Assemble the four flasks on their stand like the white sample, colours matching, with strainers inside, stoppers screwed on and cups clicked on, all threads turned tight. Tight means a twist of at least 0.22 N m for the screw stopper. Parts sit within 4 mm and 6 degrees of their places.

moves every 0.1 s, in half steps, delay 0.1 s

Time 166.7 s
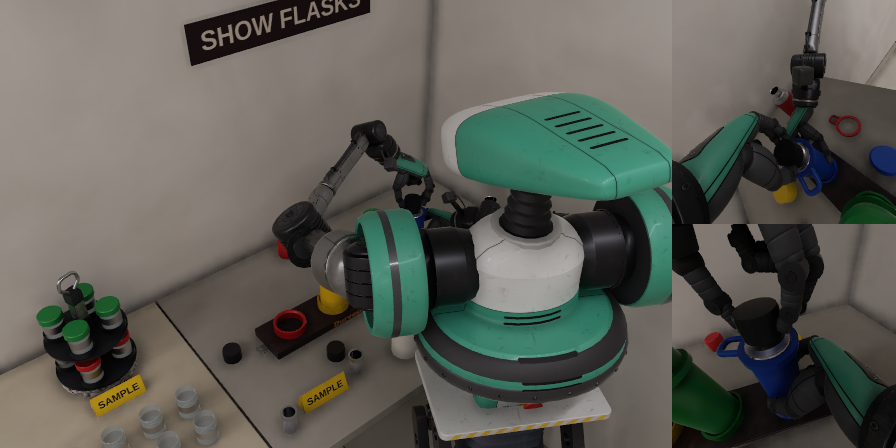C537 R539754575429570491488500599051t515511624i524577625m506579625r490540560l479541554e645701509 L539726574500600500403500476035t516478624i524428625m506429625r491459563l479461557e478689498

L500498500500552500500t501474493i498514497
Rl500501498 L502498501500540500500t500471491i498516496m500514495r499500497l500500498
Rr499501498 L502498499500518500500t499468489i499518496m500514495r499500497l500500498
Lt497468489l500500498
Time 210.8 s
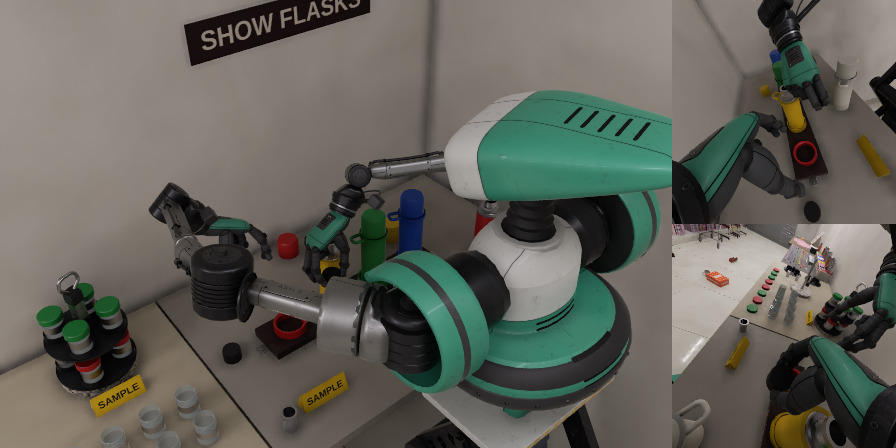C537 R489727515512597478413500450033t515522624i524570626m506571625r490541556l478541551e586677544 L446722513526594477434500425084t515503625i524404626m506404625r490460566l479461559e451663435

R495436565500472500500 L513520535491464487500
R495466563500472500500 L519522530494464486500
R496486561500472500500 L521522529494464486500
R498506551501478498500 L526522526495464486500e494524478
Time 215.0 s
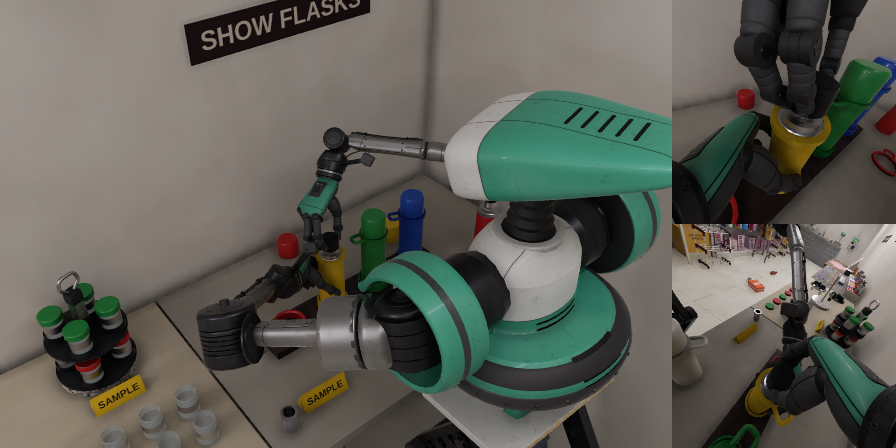C537 R488723537517597482429499430033t515522624i524570626m506570625r490543556l478541551e575676539 L488755536569570521530499405057t515491625i524420626m506418626r490460566l479461559e452684428

R502504501500540500500t501526493i498486496 Lt503466492i498519496m499518495l501500497
R502506501500540500500t501525493 Lt503467493r500500497
R502506501500536500500m501489496 Lt503465492i498521496m499519495r500500497l501499497
R500504500498524499500 L498500499500498500500i498520496m500519495
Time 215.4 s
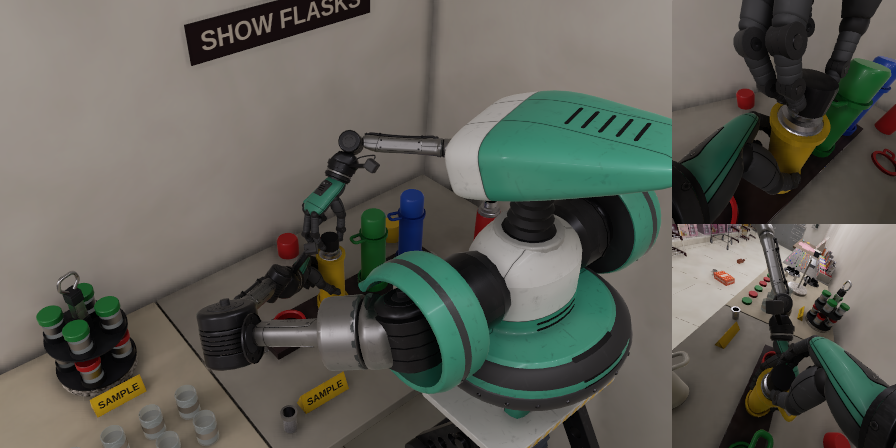C537 R488723537512597479414499449034t515521624i524570625m506570625r490543556l478541551e583676543 L489756536568570521530499404052t515488624i524422625m506420625r490460563l479461557e452684428

Rt501524494i498487497m500489497 Lr500500497
L499500498r500500497l500500498
hold
Rt502518496i498490498m500492498
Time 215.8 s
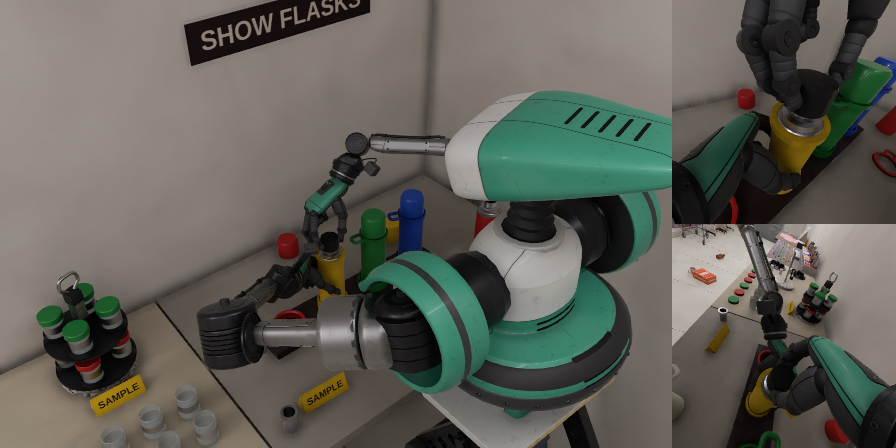C537 R488723537510597477409499458034t515521624i524570626m506571625r490543556l478541551e586676544 L488756536568570521530500405052t515488625i524422625m506420625r490460560l479460554e452684428

R502506501500498500500t500506499i499497499m500497499 Lr500499498l500499499
R502506501500496500500t500499500i500501500m500501500
R500504500500496500500i500501500m500501500
R501504498502494501500t500498500i500502500m500502500 Lr499499499l500499499
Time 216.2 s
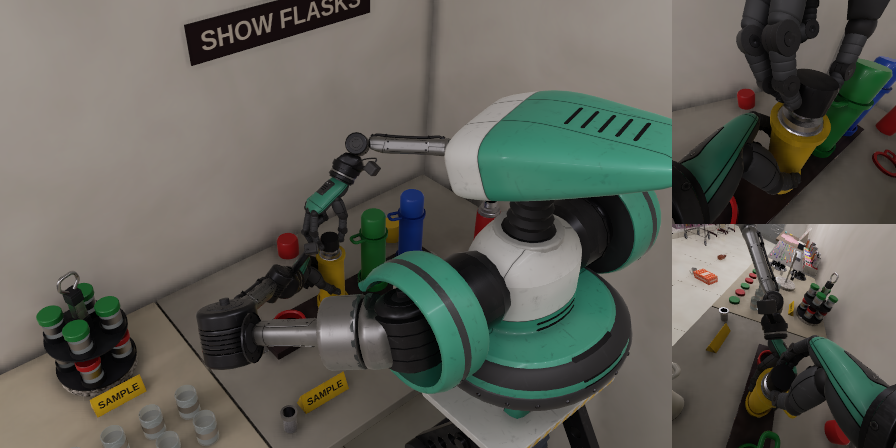C537 R488723537510597477410499457036t515520624i524571626m506572625r490543556l478541551e586676544 L489756536568570521530500405052t515488625i524422625m506420625r490459557l479459552e452684428

R501502498507486504500t500498500i500502500m500502500
R501500496511478507500t500495500i500506500m500506500r500499501l500499501
R501496496514474510500t500493500i500508500m500509500r500498504l500499504 Lr500498499
R501496496514474510500t500495500m500506500l500499503
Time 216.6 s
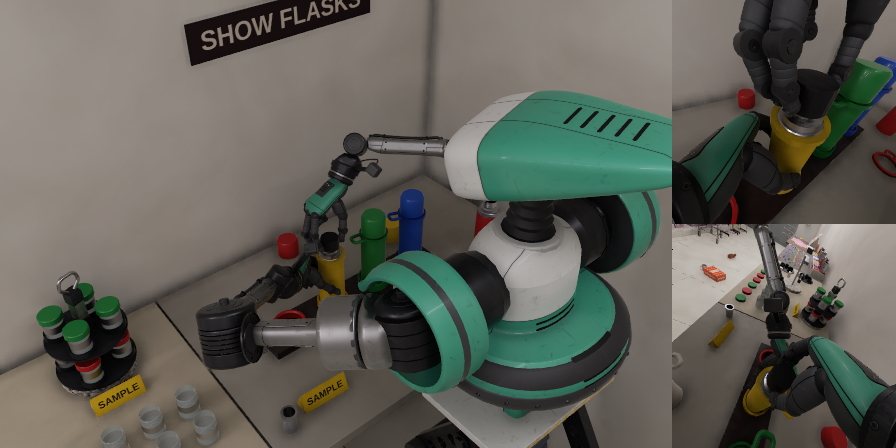C537 R488724537509598482414499449042t515517624i524575626m506575625r490543556l478541551e585676543 L488756536568570521530500405052t515488625i524422625m506420625r490459556l478458551e452684428

R499496496513474512500i499503500r500499507l501499506
R499498496514474510500e498492499
R501498496514474510500r500500504l501499504
R503496497512468509500r500500502
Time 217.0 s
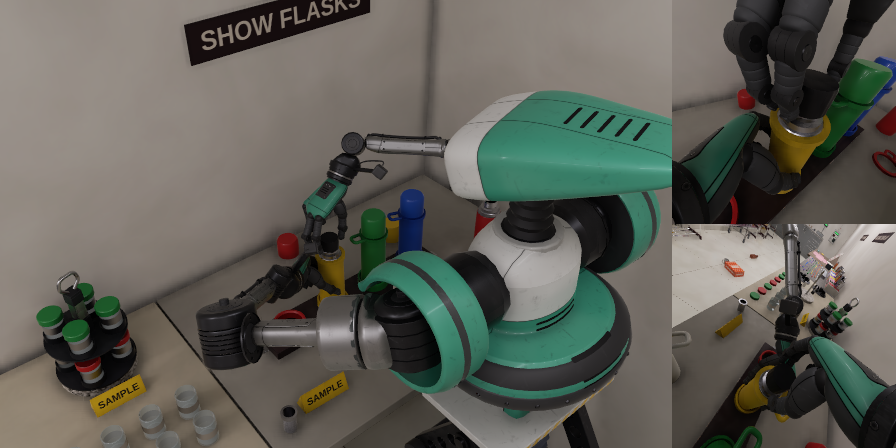C537 R488724537504600493426499433053t515512624i524581626m506581625r490541563l478539558e584676543 L488756536568570521530500405052t515488625i524422625m506420625r490457556l478458551e452684428

R503498497509440506500r500500502
R501500498503410503500t500501500
R497498497500406500500
R497498497498422499500t500503500i500497500m500497500
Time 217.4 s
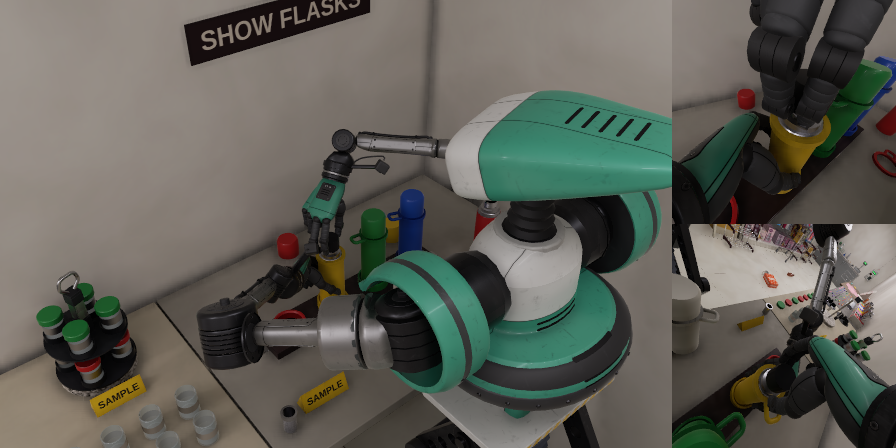C537 R489723537500600500459500409053t515512624i523581626m506581625r490541566l479539559e575675539 L489756536568570521530500405052t515488625i524422625m506420625r490457556l478458551e452684428

R501498498500456500500t500505500i500495500m500495500
Rt500505500i500495500m500495500
Rt500504500i500494500m500495500
Rt500504500i500494500m500495500
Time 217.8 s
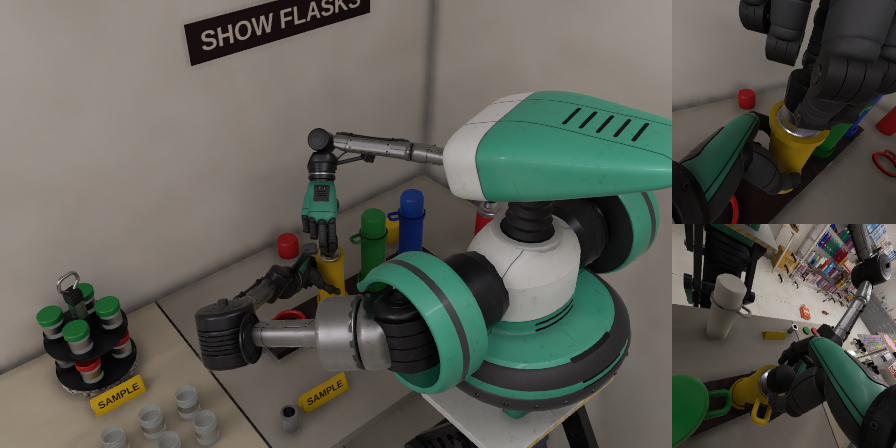C537 R489723536499600500494500400045t515516624i523576626m506577625r490541566l479539559e563673532 L488755536568570522530500405052t516488625i524422625m506420625r490457556l478458551e452684428

Rt500504500i500494500m500495500
Rt500504500i500494500m500495500
Rt500501500i500498500m500499500
R500498500500506500500t501509498i499494498m500496498r500500499l500500499
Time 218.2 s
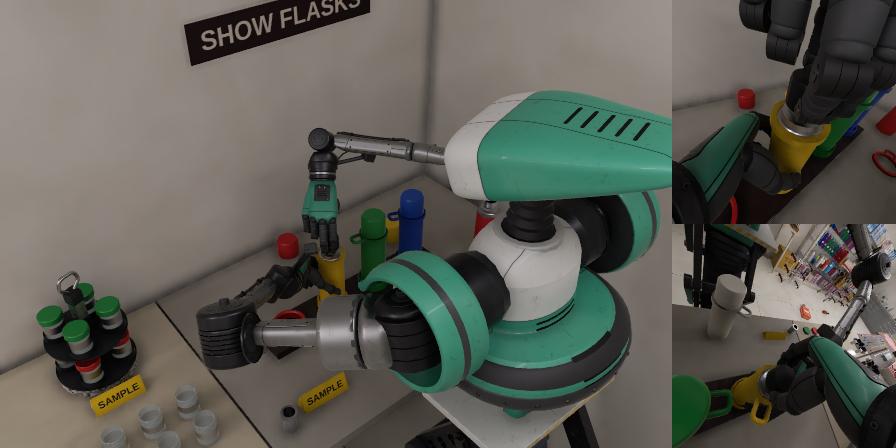C537 R489723536500600500494500400037t515519625i524571626m506572626r490541566l479539559e563673532 L488756536568570521530500405052t516488625i524422625m506420625r490457556l478458551e452684428

R499500502500544500500t501518496i499491497m500492497r500500497l500500497e550502537
R499500502500584500500t502524494i499488497m500489496l501500497
R502500501500606500500i499488497r500500497
R502500501500612500500i498487497m499489497r500500497l501501498
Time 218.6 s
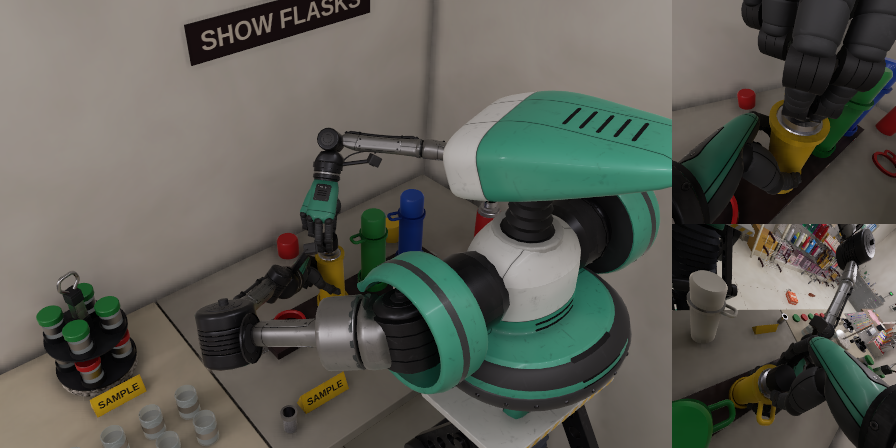C537 R488723537500600501465501406034t514521624i524571625m506571625r490541564l479539557e573674538 L488756536568570521530500405052t516488625i524422625m506420625r490457556l478458551e452684428

R500500500498610501500l501501498e598490535
R498500499499604502500r500500497l500500498
R500498500499598502500i498487497l500500498
R501500498499592502500r500501497l500500498
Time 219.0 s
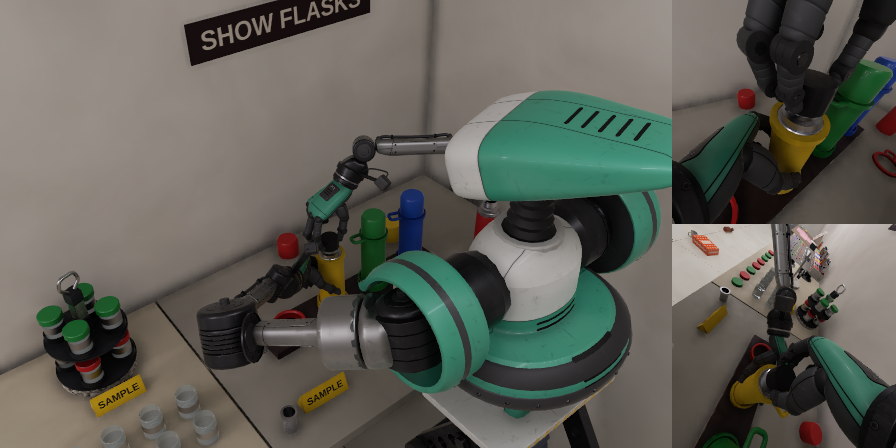C537 R488724537500600500410501457034t515521624i524570625m506570625r490540561l479540555e592673546 L488756536568570521530499405052t516488625i524422625m506420625r490457556l478458551e452684428

R500500500500588500500
R500500500500590500500t503523494r500501498l500501498e494490500
R500500500500594500500
R500500500500602500500r500501498
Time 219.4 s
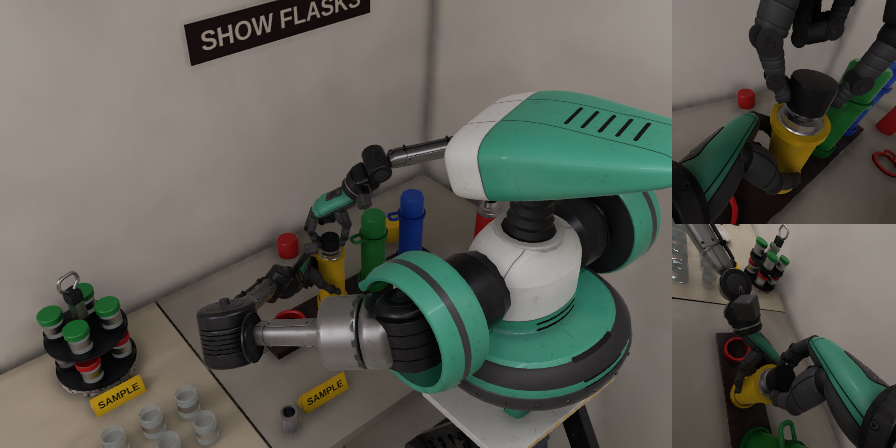C537 R488724537500600500404500528034t515521624i524570625m506570625r490541558l479540552e595668547 L489756536568570521530499405052t516488625i524422625m506420625r490457556l478458551e452684428

R498498501500608500500 Lt501465491
R498500501500614500500r499501499l500501499e418506473
R500500500500614500500
R501500498501614498500e408504458
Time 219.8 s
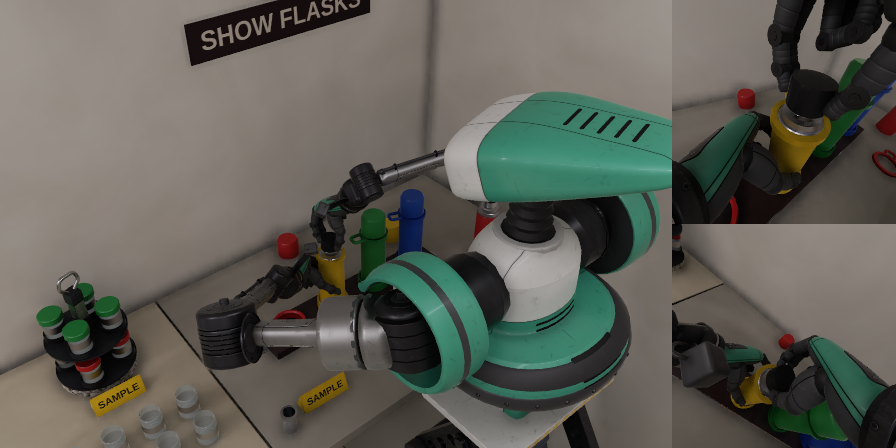C537 R488724537499600500442500582034t515521624i524570625m506570625r490542556l478541551e585669544 L489756536568570521530499405052t516488625i524422625m506420625r490457556l478458551e452684428

R501500498501614498500
R501498498501582498500
R501498498501538498500
hold
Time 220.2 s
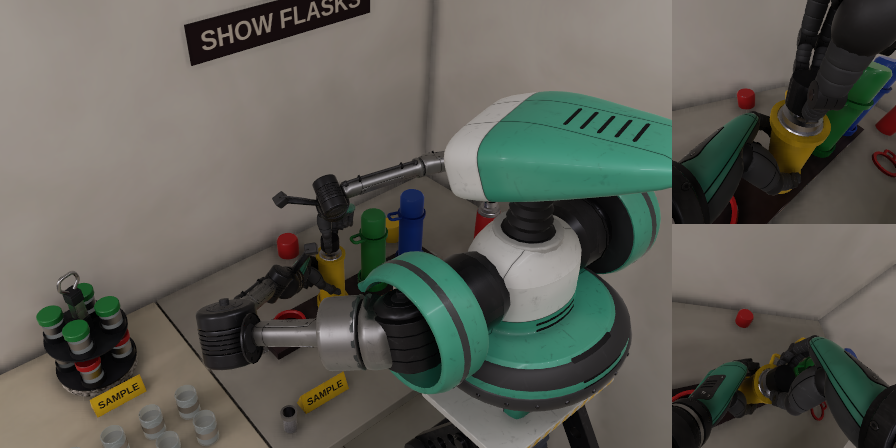C537 R488724537499600500514500599034t515521624i524570625m506570625r490542556l478542551e567672535 L488756536568570521530499405052t515488624i524422625m506420625r490457556l478458551e452684428

hold
hold
hold
R498498499
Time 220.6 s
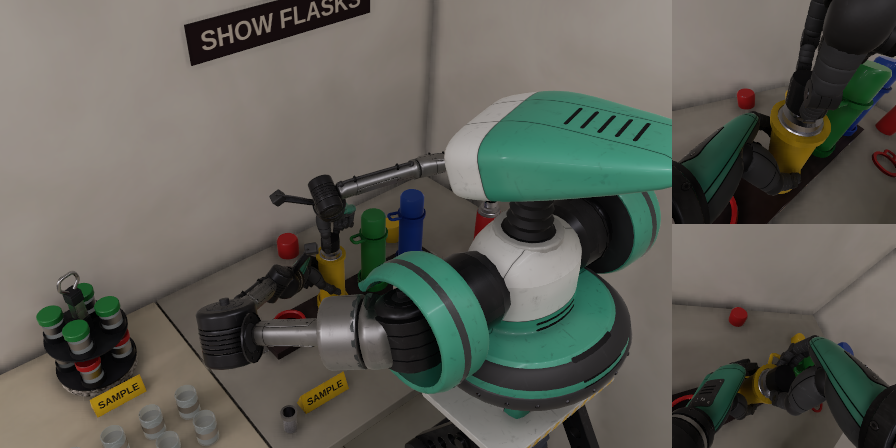C537 R489724537500600501516500599034t515521624i524570625m506570625r490542556l478542551e567672535 L489756536568570521530499405052t515488624i524422625m506420625r490457556l478458551e452684428

hold
hold
Rt502521495i498488497m501491497
R501498498500496500500t501510498i499495499m500496499
Rt500499500i500501500m499500500
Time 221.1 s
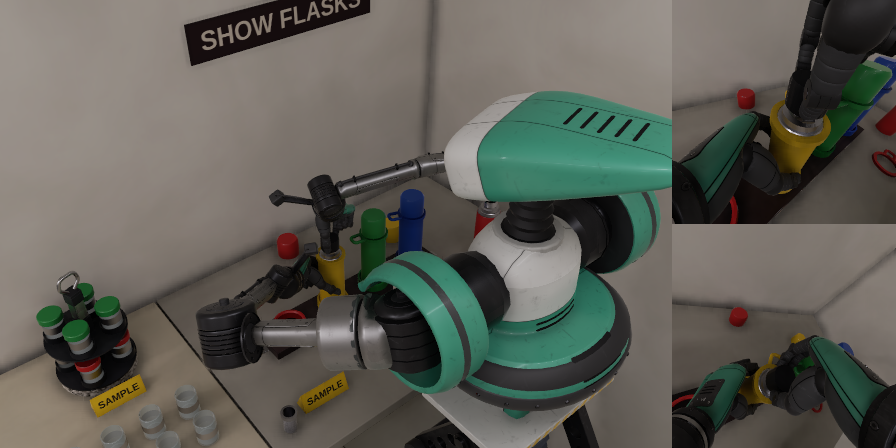C537 R489724537500600500515500599034t515521624i524570625m506570625r490542556l478542551e567672535 L489756536568570521530499405052t515488624i524422625m506420625r490457556l478458551e452684428

R500498500500488500500m499501500
R498498499500452500500t500499500i500502500m500502500
R498498499500412500500t500499500i500502500m500503500e569484542
R502500501500392500500t499497500i500504500m500504500
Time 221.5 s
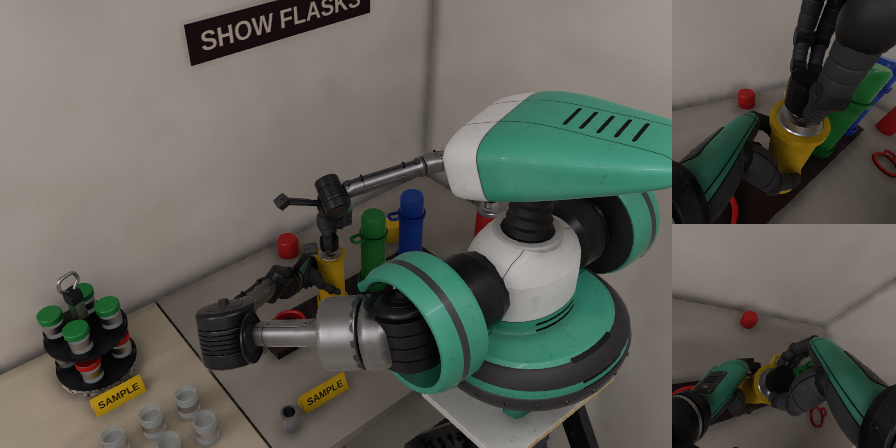C537 R488723537500600501492499600039t516518624i524572626m505572625r490542556l478542551e570671537 L488756536568570521530500405052t515488624i524422625m506420625r490457556l478458551e452684428

R502500499498386501500t499492500i500509500m501508500r500500503l500499504e594484542
R501500498498386501500i500507500r500499504l500499503
R499498498499386502500t500497500r500498507l501498506
R499498498499392502500r500499504l500500503e558496514
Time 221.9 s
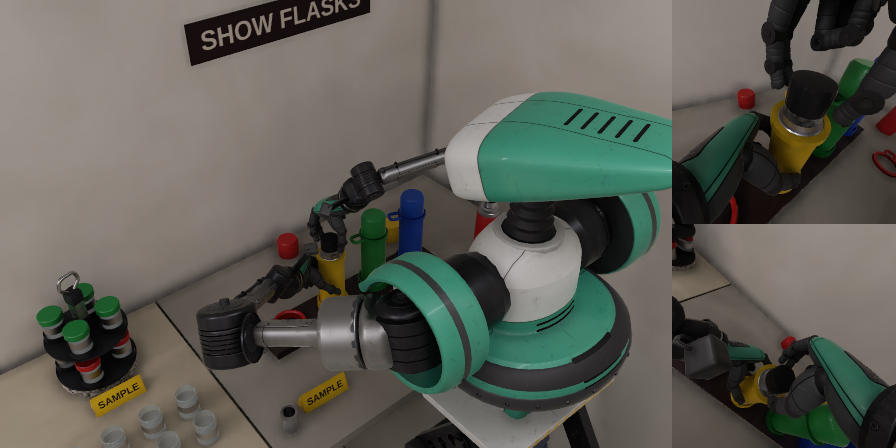C537 R488724537500600500417500555054t515511624i524580626m506580625r490541560l478540554e591669546 L489756536568570521530500405052t515488624i524422625m506420625r490457556l478458551e452684428

R501498498499400502500r500501503l500501503e537488508
R500496500499406502500t500501500r500500502l500500502
R498498499498410501500r500500502
R498500499498412501500
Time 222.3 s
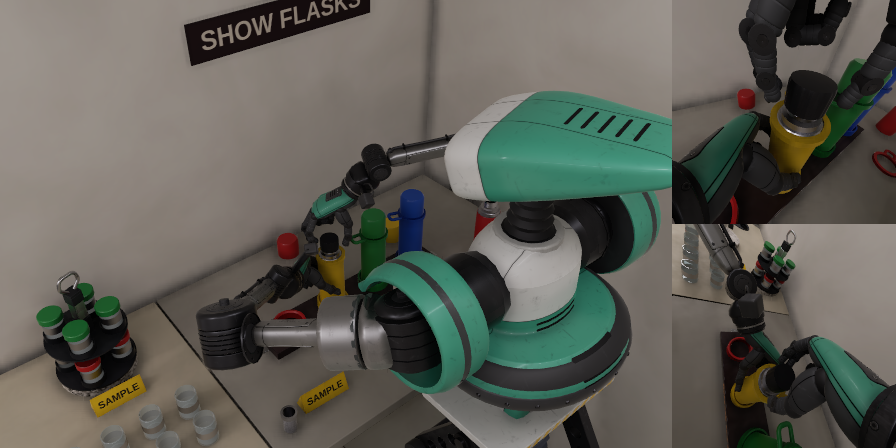C537 R489723537500600501400500497053t515512624i524580626m506581625r490541564l478540558e596667547 L488756536568570522530500405052t515488624i524422625m506420625r490457556l478458551e452684428

R498500499498408501500r500500501l501500501
R498500499499404502500t500501500i500499500m500499500r500499502l501499502
R499498498499396502500t500505500i500495500m500495500
R499500498500390500500e403504461
